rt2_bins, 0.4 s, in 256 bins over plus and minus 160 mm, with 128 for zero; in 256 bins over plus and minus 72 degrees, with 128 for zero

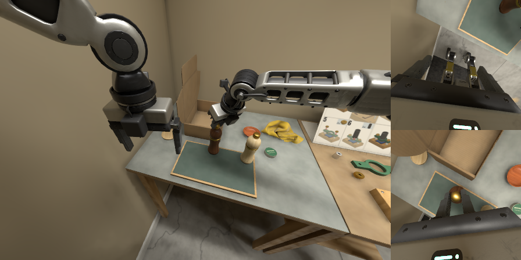R 522 -52 179, 35 20 -91, 50 -87 0, 24. L 320 121 268, 0 0 -100, 0 -100 0, 110. Base. Camera 123 6 508, 74 5 -67, 7 -100 0

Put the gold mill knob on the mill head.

0 128 128 127 128 128 128 159 128 128 128 128 128 128 0 128 128 128
